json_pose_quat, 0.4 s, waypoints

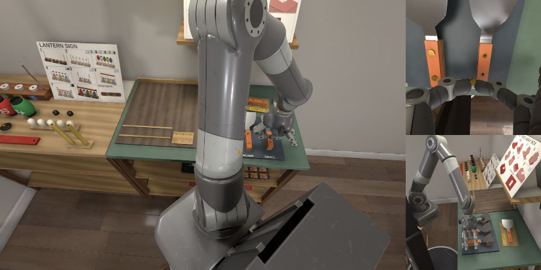R 157 -404 84, 0 0 -100, -69 -72 0, 4, tips 0 -15 157, 30 113 166, 0 12 160, -30 114 166. Base. Head -40 56. Camera -5 111 771, 43 -36 -83, -64 -77 0
{"arm": {"position": [0.157, -0.404, 0.084], "rotation": [0.001, 0.929, -0.371, 0.001], "gripper": 0.004, "thumb": [0.000, -0.015, 0.157], "index": [0.030, 0.113, 0.166], "middle": [0.000, 0.012, 0.160], "ring": [-0.030, 0.114, 0.166]}, "base": [0.000, 0.000, 0.000], "head": [-0.690, 0.974]}

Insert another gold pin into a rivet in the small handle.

{"arm": {"position": [0.141, -0.418, 0.068], "rotation": [0.004, 0.928, -0.372, 0.001], "gripper": 0.000, "thumb": [0.000, -0.014, 0.157], "middle": [0.000, 0.010, 0.158], "ring": [-0.030, 0.117, 0.163]}}
